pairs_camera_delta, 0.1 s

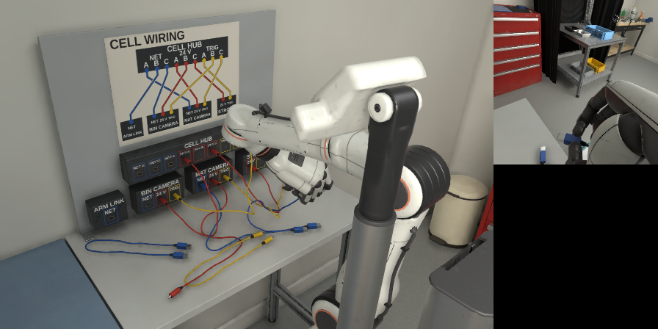R 160 74 1153, 14 62 78, 94 16 -30, 1, tips 23 50 155, 26 80 156, 9 64 89, -14 61 79, -32 59 72. Base. Camera 772, 1 -88 -47

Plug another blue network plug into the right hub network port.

position x=-49 y=-33 z=-7 rotation rx=+0.6 ry=-11.7 rz=-5.9 grip=-1 thumb thumb_x=+5 thumb_y=+26 thumb_z=-15 index index_x=+5 index_y=-23 index_z=-15 middle middle_x=+0 middle_y=+0 middle_z=+0 ring ring_x=+0 ring_y=+0 ring_z=+0 little little_x=+1 little_y=+0 little_z=+0 | base forward=+0 left=+0 turn_left=+0.0
